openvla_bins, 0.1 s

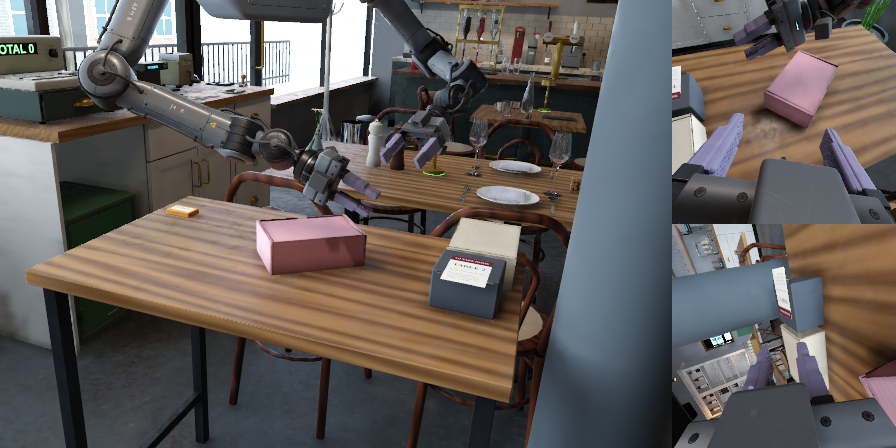R 63 -42 1076, 85 50 -17, -39 81 43, 30. L 151 -148 1260, -61 70 -37, -67 -20 72, 90. Camera 1305, 5 -94 -34

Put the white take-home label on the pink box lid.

132 133 117 128 128 128 80 123 130 124 116 146 122 136
